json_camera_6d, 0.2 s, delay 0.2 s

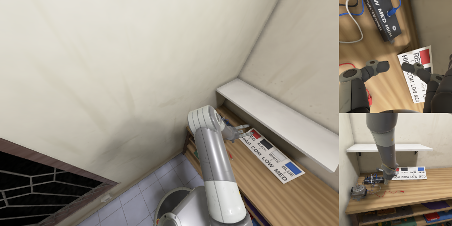R 529 178 940, 61 18 77, 76 -40 -51, 26, tips 0 -26 158, 30 125 157, 0 24 160, -30 125 157. Base. Camera 954, 0 -62 -78
{"arm": {"position": [0.529, 0.178, 0.940], "rotation": [-0.219, -0.900, 0.377, 0.762, -0.400, -0.510], "gripper": 0.026, "thumb": [0.000, -0.026, 0.158], "index": [0.030, 0.125, 0.157], "middle": [0.000, 0.024, 0.160], "ring": [-0.030, 0.125, 0.157]}, "base": [0.000, 0.000, 0.000]}

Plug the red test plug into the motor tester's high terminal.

{"arm": {"position": [0.518, 0.213, 0.918], "rotation": [-0.086, -0.685, 0.723, 0.689, -0.565, -0.454], "gripper": 0.026, "thumb": [0.000, -0.026, 0.158], "index": [0.030, 0.125, 0.156], "middle": [0.000, 0.024, 0.160], "ring": [-0.030, 0.125, 0.157]}, "base": [0.000, 0.000, 0.000]}
